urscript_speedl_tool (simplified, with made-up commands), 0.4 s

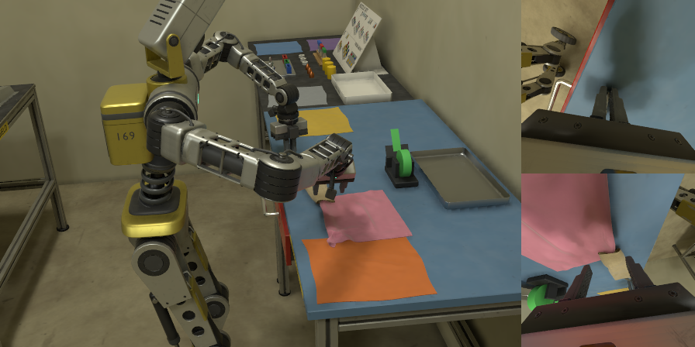R 140 763 1434, -4 82 57, -100 0 -7, 61. L 50 819 1779, 2 100 -5, 93 0 36, 7. Base. Camera 1713, -3 44 90, 100 6 0

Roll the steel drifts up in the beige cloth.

right: speedl(in_tool([0.000, 0.000, 0.000, 0.00, 0.00, 0.00]), a=5)
right: rq_move(113)
left: speedl(in_tool([0.000, 0.000, 0.000, 0.00, 0.00, 0.00]), a=5)
left: rq_move(250)
set_base([0.000, 0.000, 0.000])
